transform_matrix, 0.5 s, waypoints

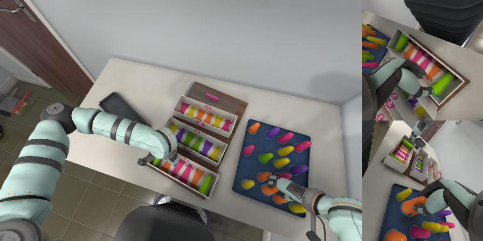R 348 -290 143, 0 0 -100, 56 83 0, 17, tips 13 24 104, 17 54 105, 4 54 105. L 351 107 107, 18 52 -83, 19 81 55, 34, tips 12 -15 104, 17 -62 105, 3 -62 105. Base. Camera 237 -29 760, 39 17 -91, 31 -95 -5
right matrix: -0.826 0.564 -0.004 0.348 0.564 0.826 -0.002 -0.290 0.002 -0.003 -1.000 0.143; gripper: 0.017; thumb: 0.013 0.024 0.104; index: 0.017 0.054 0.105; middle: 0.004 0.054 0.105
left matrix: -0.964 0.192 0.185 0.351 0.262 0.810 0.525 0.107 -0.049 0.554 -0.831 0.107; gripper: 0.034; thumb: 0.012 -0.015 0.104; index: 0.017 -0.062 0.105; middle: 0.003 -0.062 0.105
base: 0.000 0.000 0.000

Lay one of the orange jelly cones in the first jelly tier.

right matrix: -0.796 0.552 -0.248 0.396 0.557 0.829 0.057 -0.220 0.237 -0.092 -0.967 0.182; gripper: 0.002; thumb: 0.013 0.034 0.101; index: 0.017 0.047 0.103; middle: 0.004 0.052 0.104
left matrix: -0.909 0.164 0.384 0.363 0.290 0.910 0.297 0.038 -0.300 0.381 -0.874 0.130; thumb: 0.012 -0.016 0.104; index: 0.016 -0.061 0.105
base: 0.000 -0.001 0.000
